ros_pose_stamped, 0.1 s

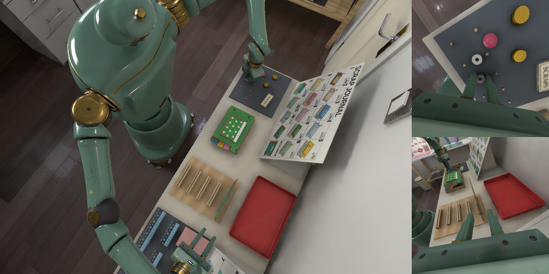R 622 -386 133, 13 86 -50, 99 -15 0, 31. L 461 295 13, -1 0 -100, 76 -64 -1, 19. Base. Camera 577 -313 920, -16 27 -95, 87 50 0
right_pose: {position: {x: 0.6222, y: -0.3861, z: 0.1326}, orientation: {x: -0.655, y: -0.567, z: -0.379, w: 0.325}}
right_gripper: {position: 0.0305}
left_pose: {position: {x: 0.4609, y: 0.2954, z: 0.0129}, orientation: {x: -0.907, y: -0.422, z: 0.002, w: 0.002}}
left_gripper: {position: 0.0191}
base: {forward: 0.0000, left: 0.0000, turn_left: 0.000}

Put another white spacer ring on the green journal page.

left_pose: {position: {x: 0.4609, y: 0.2882, z: 0.0423}, orientation: {x: -0.901, y: -0.434, z: 0.002, w: 0.002}}
left_gripper: {position: 0.0116}
base: {forward: 0.0002, left: -0.0001, turn_left: 0.000}
